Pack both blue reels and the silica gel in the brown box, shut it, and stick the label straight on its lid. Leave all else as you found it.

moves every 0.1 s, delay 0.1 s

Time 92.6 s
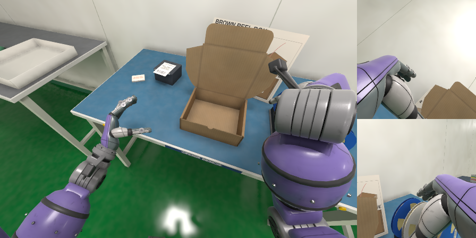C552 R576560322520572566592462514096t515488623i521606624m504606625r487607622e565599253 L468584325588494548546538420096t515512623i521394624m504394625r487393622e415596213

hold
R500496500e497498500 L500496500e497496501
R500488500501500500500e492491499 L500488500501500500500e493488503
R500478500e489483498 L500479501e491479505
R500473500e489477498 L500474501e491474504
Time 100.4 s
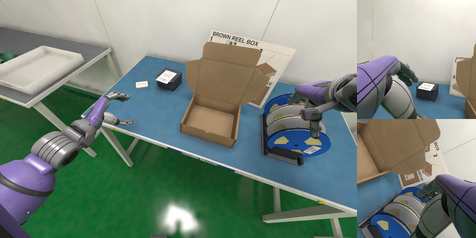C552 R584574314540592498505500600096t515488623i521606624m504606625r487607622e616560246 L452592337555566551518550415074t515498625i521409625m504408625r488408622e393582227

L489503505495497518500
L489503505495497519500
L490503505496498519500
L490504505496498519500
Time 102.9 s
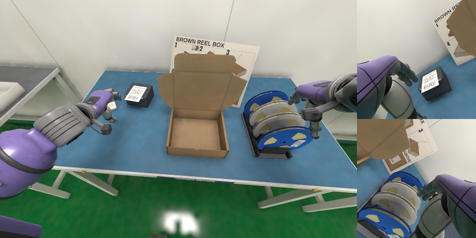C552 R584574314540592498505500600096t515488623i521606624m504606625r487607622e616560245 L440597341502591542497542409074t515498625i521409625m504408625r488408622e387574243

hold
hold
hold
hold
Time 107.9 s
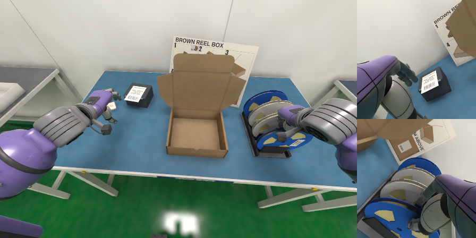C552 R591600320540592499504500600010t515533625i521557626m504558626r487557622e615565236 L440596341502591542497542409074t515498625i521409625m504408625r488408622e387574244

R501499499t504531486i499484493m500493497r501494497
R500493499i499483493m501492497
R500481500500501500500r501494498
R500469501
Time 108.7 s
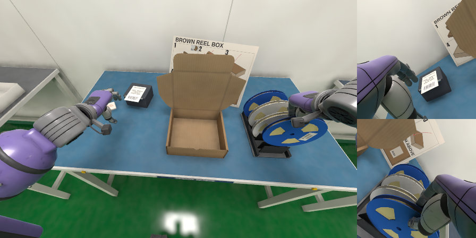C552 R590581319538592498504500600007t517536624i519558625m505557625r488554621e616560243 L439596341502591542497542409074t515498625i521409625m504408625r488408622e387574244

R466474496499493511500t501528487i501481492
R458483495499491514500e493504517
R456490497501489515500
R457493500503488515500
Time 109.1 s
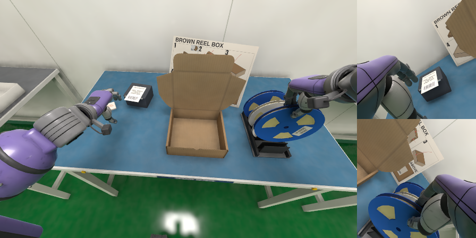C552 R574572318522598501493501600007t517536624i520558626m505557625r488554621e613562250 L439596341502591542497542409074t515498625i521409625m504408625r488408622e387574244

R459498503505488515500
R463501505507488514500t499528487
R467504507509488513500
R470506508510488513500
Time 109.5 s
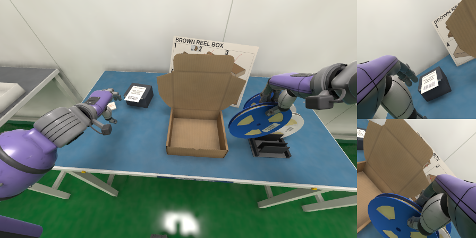C552 R559571319504600509478492597007t517536624i520558626m505557625r488554621e610567251 L439596341502591542497542409074t515498625i521409625m504408625r488408622e387574244

R473508509512489512500
R476510510513490511500
R478512510514490510500
R479514511515490510500
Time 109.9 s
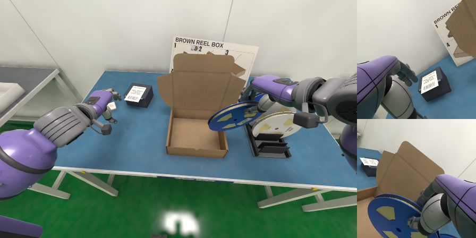C552 R546574323484596524465472589007t517536624i520558626m505557625r488554621e607575245 L439596341502591542497542409074t515498625i521409625m504408625r488408622e387574244

R481515510515491509500
R483516509515491509500
R483516508516491509500
R484516507516492509500
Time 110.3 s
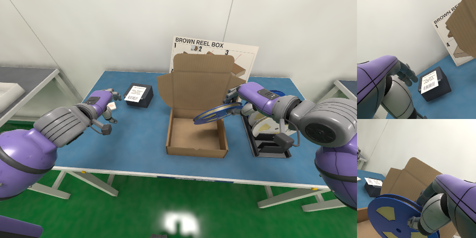C552 R537580328467585540459449575007t517536624i520558626m505557625r488554621e602583236 L439596341502591542497542409074t515498625i521409625m504408625r488408622e387574244

R484517505516492509500
R483517504516492508500t498528488m500494497
R486511502513493507500
R492509502509496505500e516483508
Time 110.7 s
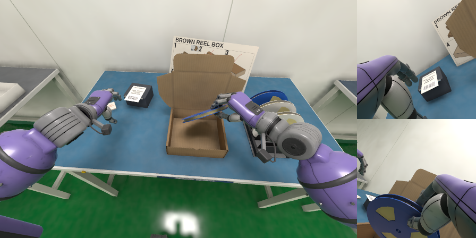C552 R528588331450568554458427554007t517536624i520558626m505557625r488555622e603583232 L439596341502591542497542409074t515498625i521409625m504408625r488408622e387574244

R496510503507499503500e500500502
R495510502507498503500
R493505500507497504500e470530488
R494504499507497504500e467530487
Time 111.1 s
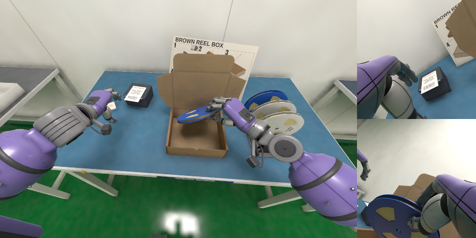C552 R526591332444559558461419544007t516536624i520558626m505557625r488555622e598588230 L439596341502591542497542409074t515498625i521409625m504408625r488408622e387574244

R497502500505498502500e477519492
hold
hold
R500500499
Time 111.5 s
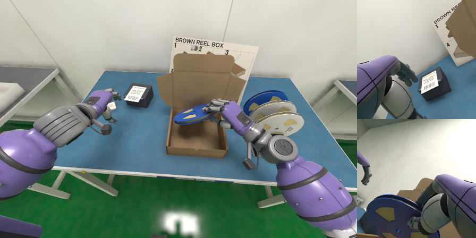C552 R524592332442555560462416539007t516536624i520558626m505557625r488555622e592593229 L439596341502591542497542409074t515498625i521409625m504408625r488408622e387574244

hold
R500504500
R500509501
R500519501t497528487
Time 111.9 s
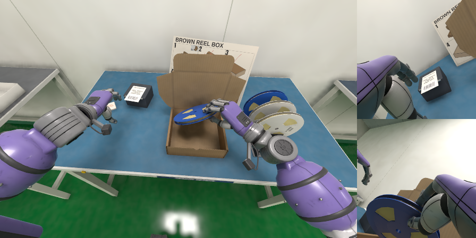C552 R524593332442555560462416539007t516536624i520558626m505557625r488555622e591594228 L439596341502591542497542409074t515498625i521409625m504408625r488408622e387574244

R500527501
R500531502
R499530502
R499525501
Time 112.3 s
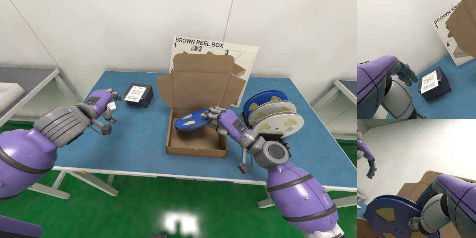C552 R525603333442555560462416539007t516536624i520558626m505557625r487556622e583599226 L439596341502591542497542409074t515498625i521409625m504408625r488408622e387574244

R499522501
R499516501
R500511501t498523490i500484493m500494497
R501506500t499510497i500493498m500497499r500498499
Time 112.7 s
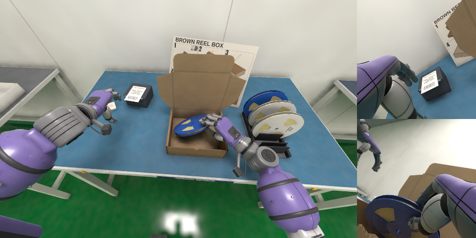C552 R524612333442555560462416539007t515536624i520558626m505557625r487556622e576602225 L439596341502591542497542409074t515498625i521409625m504408625r488408622e387574244

R501503499499501499500t500499500i499500500m500501500r500501500
R503504497496501497500i499502500r500501500e516494499
R505506494493500494500t500501500i499500500r500499500e527488500
R506509494491499491500t500501500i500501500r500501500
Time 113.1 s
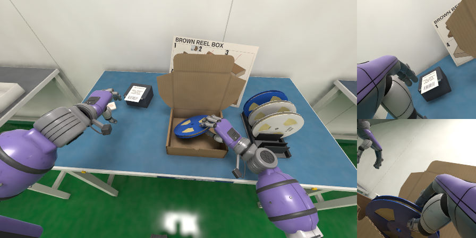C552 R525615333443557559461418541011t516533624i520559626m504559625r487557622e577601225 L439596341502591542497542409074t515498625i521409625m504408625r488408622e387574244

R504511495490499490500t500500499i500502500m500502500r500502500
R503512497490500490500t500495499i500507500m500507500r500508499
R502512498490500490500t499500499i501501500m500502500r500504500
R502514498489500490500t499495500i501505500m500506500r500508500
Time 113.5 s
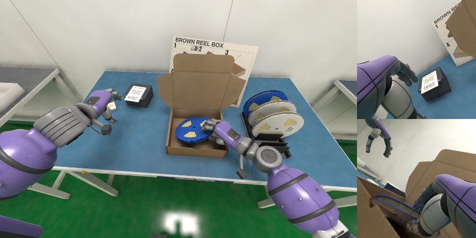C552 R527620331452572550450431552016t516531624i520562626m504561625r487560622e591594228 L439596341502591542497542409074t515498625i521409625m504408625r488408622e387574244

R502515498489500490500i501501500m500502500r500504500
R502514499490500491500t500491499i500508499m500508500r500508500
R501513499491500492500t500486499i500511499m500512500r500510500
R502509499493501494500t500487499i500511500r500510500
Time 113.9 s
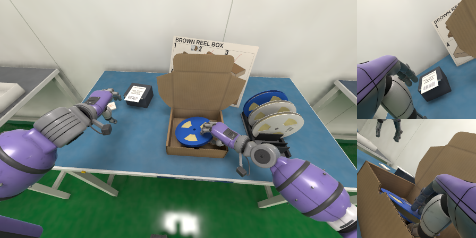C552 R528627329464586537440449561031t515522624i521568625m504569625r487569622e599587236 L439596341502591542497542409074t515498625i521409625m504408625r488408622e387574244

R502503499496501496500t500491500i500506500m500506500
R502499498m500501500
R501498498t501500500
Rt501504500
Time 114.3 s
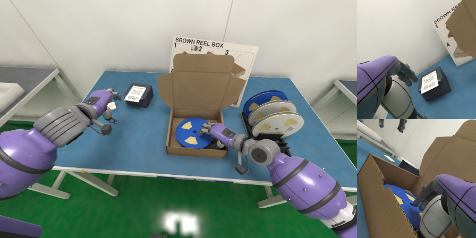C552 R529629329469589533438454564051t515510624i521577625m504577625r487577622e598587236 L439596341502591542497542409074t515498625i521409625m504408625r488408622e387574244

Rt500506501
hold
hold
R501495499t500502500
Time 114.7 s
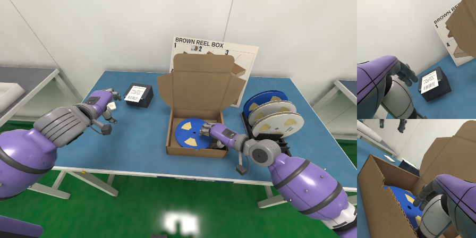C552 R529628328469589533438455564046t515516624i521577625m504577625r487577622e598587236 L439596341502591542497542409074t515498625i521409625m504408625r488408622e387574244

R503489497
R505479495
R506471494t500502500i500498500m500497500r500497500
R508467495500500499500t500505500i500496500m500495500r500495500
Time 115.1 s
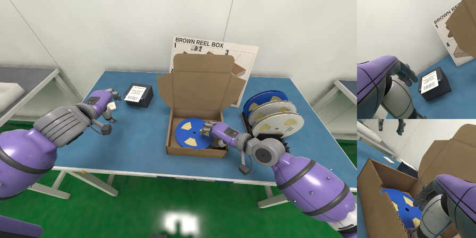C552 R530622327469589533438455564044t515517624i521577625m504577625r487577622e601585234 L439596341502591542497542409074t515498625i521409625m504408625r488408622e387574244

R512468497499502498500i500496500r500495500
R518471502498505497500t500504500i500496500m500495500r500495500
R524476506497508495500t500501500i500499500m499500500
R530480512496512493500t500507499i500497500m500498500
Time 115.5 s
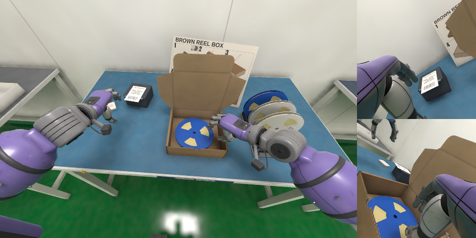C552 R535611326472590533440457567035t515522624i521572625m504571625r487572622e605581233 L439596341502591542497542409074t515498625i521409625m504408625r488408622e387574244

R534483516496514492500t500501500i500499500m500499500
R535483519495515491500t500504499i500498500
R535483519495515490500t501511498i500493499m500496499
R534482520495516490500t500501500i500499500m500499500
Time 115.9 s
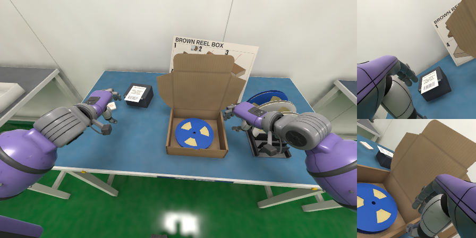C552 R550603332488595530449468580030t515525624i521570625m504570625r487570622e606579236 L439596341502591542497542409074t515498625i521409625m504408625r488408622e387574244

R533482521495516490500t499496501m500501500
R532481522495516490500
R531482524494515490500
R530485526494515490500
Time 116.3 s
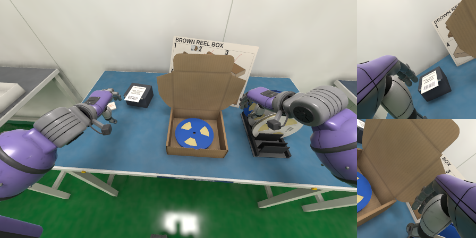C552 R565596341508597524466481592028t515526624i521569625m504569625r487570622e606576246 L439596341502591542497542409074t515498625i521409625m504408625r488408622e387574244

R528487528495515490500
R526490530495515490500
R524492532495515490500
R520496531495514490500
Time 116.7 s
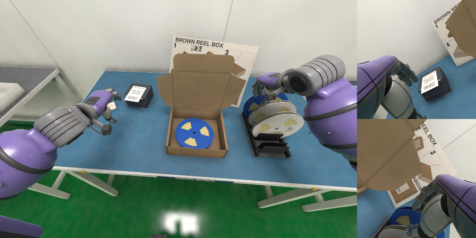C552 R577590352526596512485492599030t515524624i521569625m504570625r487570622e601573261 L439596341502591542497542409074t515498625i521409625m504408625r488408622e387574244

R517499530496512491500
R512501524497508493500
R507501515498505496500
R503501507
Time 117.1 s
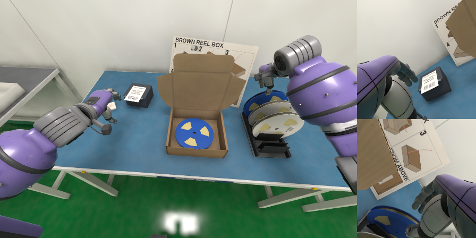C552 R586589364538592499503500600030t515524624i521569625m504570625r487570622e592568275 L440596341502591542497542409074t515498625i521409625m504408625r488408622e387574244

R501501502500501499500
hold
hold
R501504500t500502500i500498500m500498500r500498500
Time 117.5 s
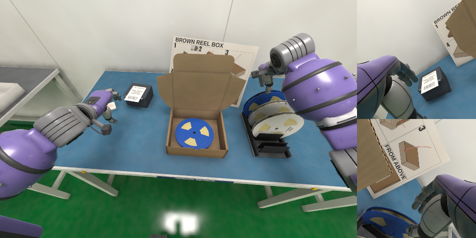C552 R586589365540592498505501600030t515524624i521569625m504570625r487570622e592568276 L439596341502591542497542409074t515498625i521409625m504408625r488408622e387574244

R503509500t501504499i500499500m500499500
R507517500t501509498i500496499m500498499
R510522499501500500500t500501500i500501500m499500500
R509521499t500504500i500498500m500499500
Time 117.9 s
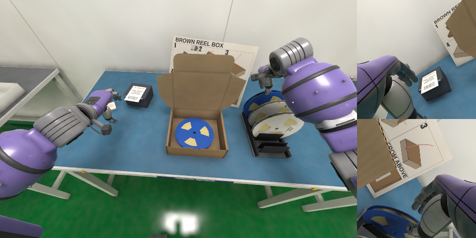C552 R588594365540592498505500600022t516530623i521567625m504568625r487568622e593570274 L439596341502591542497542409074t515498625i521409625m504408625r488408622e387574244

R507516500t500507499i500496500m500498500
R504508500t500499500i500501500m501500500
Rt500494501i500502501m500500501
R500500500
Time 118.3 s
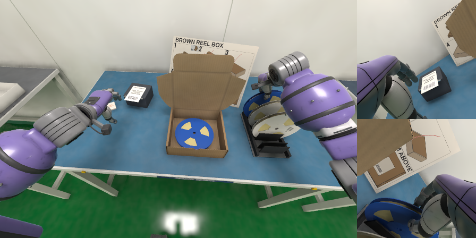C552 R591600365540592499504500600019t515532623i521566625m504567625r487568622e593571272 L439596341502591542497542409074t515498625i521409625m504408625r488408622e387574244

hold
Rt500502501i500497500m500497500r500497500
R500501500t500505500i500493500m500494500r500495500
Rt500506500r500495500
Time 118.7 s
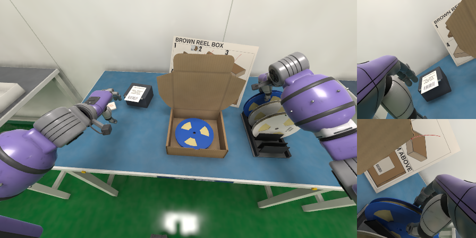C552 R591600365540592499504499600023t515528625i521566626m504566626r487566622e593571272 L439596341502591542497542409074t515498625i521409625m504408625r488408622e387574244

R500502500t500506500i500493500m500494500r500494500
Rt500505500i500493500m500494500r500494500
R501501500t500505500i500493500m500494500r500494500
R501501500t500502499i500497499m500499499r500494500
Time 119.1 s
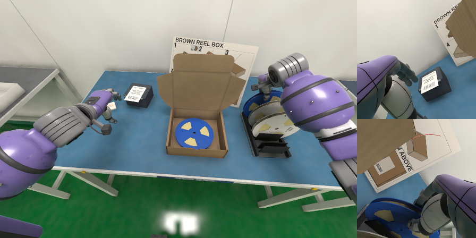C552 R591600365540592499504499600010t515533625i521558626m504559626r487559622e593572272 L439596341502591542497542409074t515498625i521409625m504408625r488408622e387574244

R501502500t501514495i499493497m500497498r500494500
R501503500t502526490i499487494m500495497r501496498
Rt504533485i499483492m500491496r501494497
R501502499
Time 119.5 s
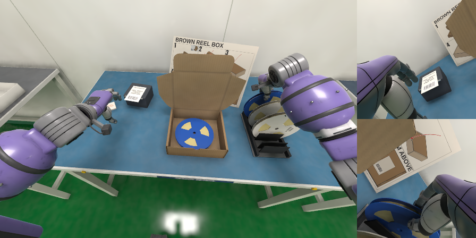C552 R591600365540592499504499600008t515534624i521557626m504557625r487557622e593572272 L439596341502591542497542409074t515498625i521409625m504408625r488408622e387574244

R501499499i499483492r501495498
R501493499499500500500m501492496
R501481500
R500467501
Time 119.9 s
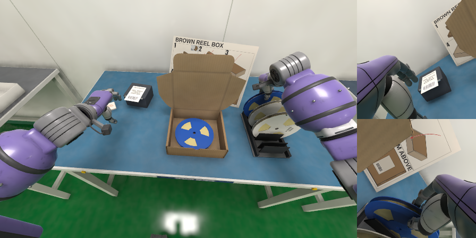C552 R591599365540592498504500600007t516535624i524557625m504557625r488556622e593571272 L439596341502591542497542409074t515498625i521409625m504408625r488408622e387574244

R499455500501500500500e506481509
R499449499501499500500
R501447496503496501500
R502449493506493503500
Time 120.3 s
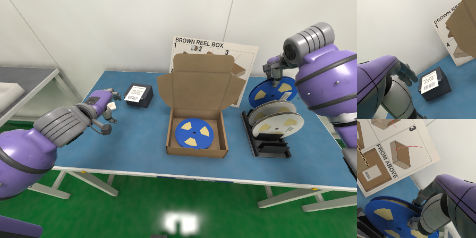C552 R591580365540592500503499600007t517535624i524557625m504557625r488556622e595564275 L439596341502591542497542409074t515498625i521409625m504408625r488408622e387574244

R502452488509489504500
R499457484511487506500
R495464479511486507500
R490471475511485508500t502531486i496482492
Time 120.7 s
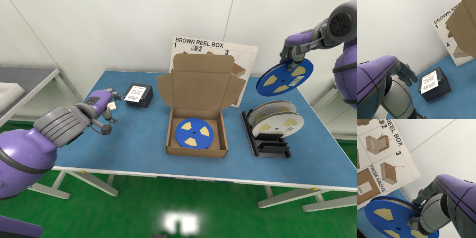C552 R591561360532593519487485598007t517535624i524557625m504557625r488556622e602560271 L439596341502591542497542409074t515498625i521409625m504408625r488408622e387574244

R485481471511485509500
R480490467510486510500
R475499464509486511500
R470506463508486511500
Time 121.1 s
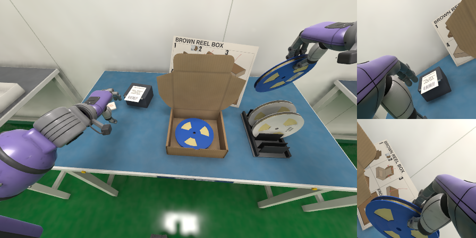C552 R583554348514591538470467590007t517535624i523557625m504557625r488556622e609563258 L439596341502591542497542409074t515498625i521409625m504408625r488408622e387574244

R466514465508486512500
R463520467508487512500
R460526470507487512500
R458530473507487512500
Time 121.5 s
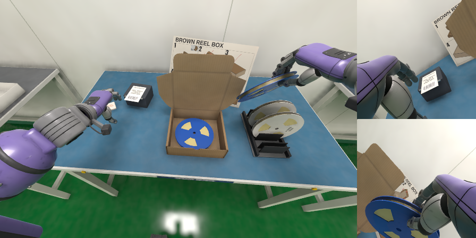C552 R565561332488586550459449576007t517535624i523557625m504557625r488556622e609575236 L439596341502591542497542409074t515498625i521409625m504408625r488408622e387574244

R459532479508488511500
R458534484508489511500e470534468
R458534491509489511500e470529475
R458535497509489511500e475522481
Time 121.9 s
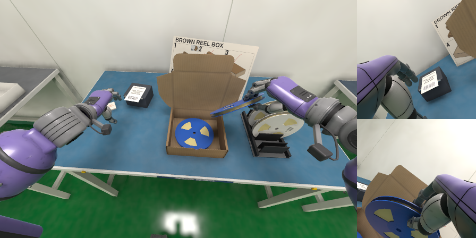C552 R549573326468577555457436564007t517535624i523557625m504557625r488556622e601586226 L439596341502591542497542409074t515498625i521409625m504408625r488408622e387574244

R461534503509490511500e480516491
R464531508509491510500t501531486i497481492r500495497e482513500
R469527512509492508500e481513508
R474523513508493507500e476516511
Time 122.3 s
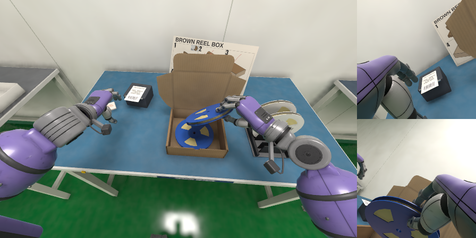C552 R532586328450563559460422549007t517535624i525557626m504557625r487556621e591594221 L439596341502591542497542409074t515498625i521409625m504408625r488408622e387574244

R481516511506495505500e476515510
R488509507505496503500i494481491r501495498e481510507
R494504503
hold
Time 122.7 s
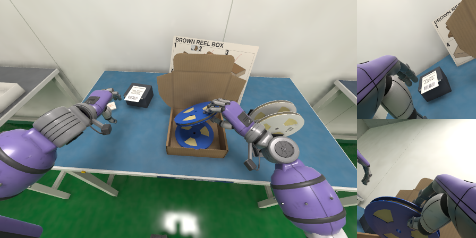C552 R525592332442555560462416539007t516535624i521557626m504557625r487556621e582599225 L439596341502591542497542410074t515498625i521409625m504408625r488408622e387574244

Ri501481492
R500500500
R500501500
R499506500t501530486i498479491r500497499
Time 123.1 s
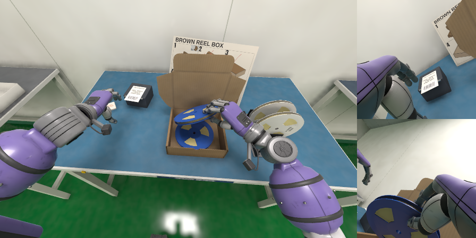C552 R525592332442555560461416539007t516535624i522558626m504556625r488555621e581600226 L439596341502591542497542409074t515498625i521409625m504408625r488408622e387574244

R499513500
R499523500
R498530501
R498530501
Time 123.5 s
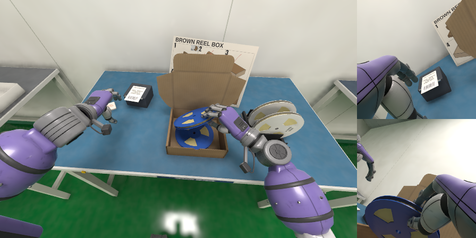C552 R524600332442555560461416539007t516535624i523558626m504557625r487555621e578601224 L439596341502591542497542409074t515498625i521409625m504408625r488408622e387574244

R499525501
R499519501
R499513501t500523491i497484494m501494498
R500507500t500508497i499495498m500498499r500499500
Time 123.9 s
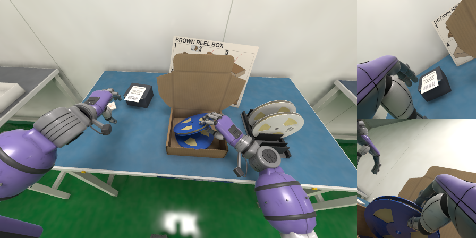C552 R523609333442555560462416539007t516535624i523558626m504557625r487555621e571604224 L439596341502591542497542409074t515498625i521409625m504408625r488408622e387574244

R502503499498500499500t500499500i501500500m500501500r500501500
R504505496495500496500t500499500i501501500r500502500
R506508494493500493500i501501500r500501500
R505510494491500491500t500501500i500501500m500501500r500501500
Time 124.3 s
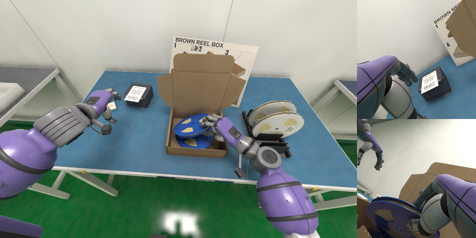C552 R525612331444560557458420542011t516532625i523559626m504558625r487557621e572603223 L439596341502591542497542409074t515498625i521409625m504408625r488408622e387574244

R504511496490500490500t500499500i500503500m500503500r500503500
R503511497490500490500t500495499i500508500m500508500r500509500
R502512498490500490500t500499499i499503500m500503500r500504500
R502514499490500490500t499495499i499505499m500506500r500507500
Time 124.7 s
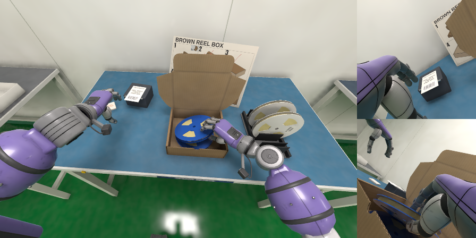C552 R526618329455576546446435554021t516528624i522565626m504564625r487563621e585598226 L439596341502591542497542409074t515498625i521409625m504408625r488408622e387574244

R501516499489500490500i499502499m500502500r500503500
R501515499490500491500t499491499i499507499m500508500r500508500
R501513499491500492500t499487499i499511500m500511500r500511500
R502507498494500494500t499488499m500511500
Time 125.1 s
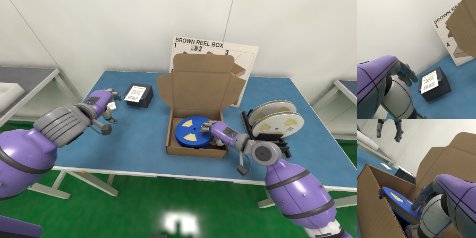C552 R527625328466587535439451562037t515519623i521571625m504571625r487571622e586597229 L439596341502591542497542409074t515498625i521409625m504408625r488408622e387574244

R502502498i500505500m500505500
R502498498499500499500t500497500
Rt500500501
R501499499t501502501
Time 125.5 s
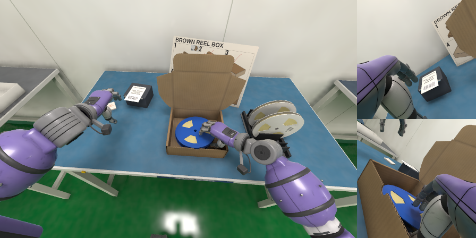C552 R528625328468589533438454564051t514511623i521576625m504577625r487577622e587597230 L439596341502591542497542409074t515498625i521409625m504408625r488408622e387574244

Rt501505501
Rt501505500
Rt500504500
R500499500 L499500501
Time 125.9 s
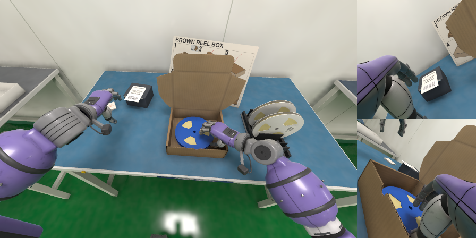C552 R528625327468589533438454564046t515515624i521576625m504577625r487577622e587597229 L439596341502591542497542409074t515498625i521409625m504408625r488408622e387574244

R501495499 L496503505498498501500
R502489498 L492506512497496501500
R504480496 L486512523494492502500
R506473494t500502500i500498500m500497500r500497500 L480518532491488503500
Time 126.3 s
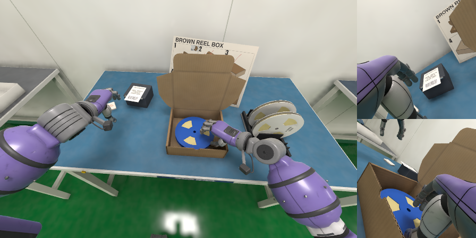C552 R529621327468589533438454564045t515517624i521576625m504576625r487577622e588596229 L436599347498593538502538407074t515498625i521409625m504408625r488408622e389576248

R508469494500501500500t500504500i500495500m500495500r500495500 L475520538489486504500
R511468494500503500500t500504500r500495500 L473521541488486504500
R517471495500506500500t500504500i500496500m500497500 L472522542489485504500
R522475496499510500500t500503500m500498500 L473523542489485504500
